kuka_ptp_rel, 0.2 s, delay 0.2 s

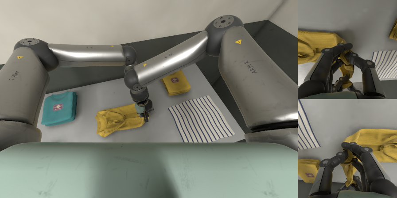R joints 95 -1 -114 108 -71 -2 93, 373 17 943, 2 -10 -99, -26 96 -11, 0, tips 0 -3 142, 23 -5 142, 0 14 148, -23 0 144. L joints 86 23 -103 99 -70 -6 -89, 494 55 942, 2 -10 -99, 27 -96 10, 0, tips 0 2 141, 23 4 142, 0 -14 148, -23 -3 144. Torso joints 839. Base. Head 0 60. Camera 122 1 1549, 49 0 -87, 0 -100 0

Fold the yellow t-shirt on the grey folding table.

R: PTP_REL {A1 -0.02, A2 -0.08, A3 0.04, A4 -0.01, A5 -0.07, A6 -0.01, A7 0.07}
R: SET_thumb({thumb_x 0.0, thumb_y 1.0, thumb_z -0.7})
L: PTP_REL {A1 -0.01, A2 0.25, A3 0.02, A4 0.26, A5 0.09, A6 -0.08, A7 -0.02}
L: SET_middle({middle_x 0.0, middle_y 1.0, middle_z -0.1})
